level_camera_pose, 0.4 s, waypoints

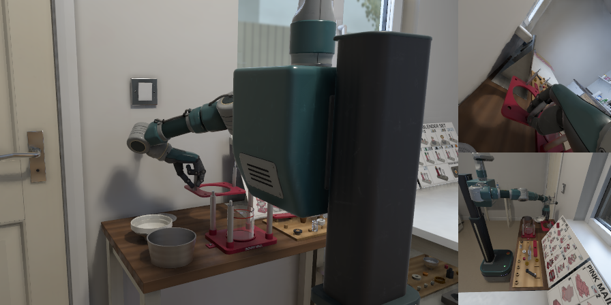R -104 312 1189, 31 95 10, 89 -33 33, 2, tips 15 38 124, 25 55 126, 6 54 125, -10 42 56, -22 41 51. Base. Camera 445, 0 18 98, 100 -2 0
R474578547531595510589467533002t500500500i500500500m500500500r500500500l500500500 B500500500

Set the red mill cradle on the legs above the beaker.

R476561546533593517582463545000t502513496i498492497m500493496
